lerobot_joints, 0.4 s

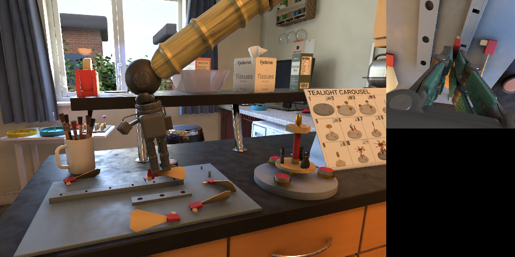R joints 120 23 40 94 114 63 -10, 798 -157 81, -1 -16 -99, 89 -46 7, 7. Torso joints 712. Base. Camera 293 206 311, 70 -68 -21, -69 -72 0
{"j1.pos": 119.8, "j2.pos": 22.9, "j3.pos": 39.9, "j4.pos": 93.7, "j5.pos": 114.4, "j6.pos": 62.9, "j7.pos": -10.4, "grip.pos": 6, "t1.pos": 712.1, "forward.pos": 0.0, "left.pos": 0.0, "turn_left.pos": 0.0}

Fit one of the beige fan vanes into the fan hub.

{"j1.pos": 128.5, "j2.pos": 30.3, "j3.pos": 36.6, "j4.pos": 103.2, "j5.pos": 111.9, "j6.pos": 65.5, "j7.pos": -10.0, "grip.pos": 0, "t1.pos": 712.1, "forward.pos": 0.0, "left.pos": 0.0, "turn_left.pos": 0.0}
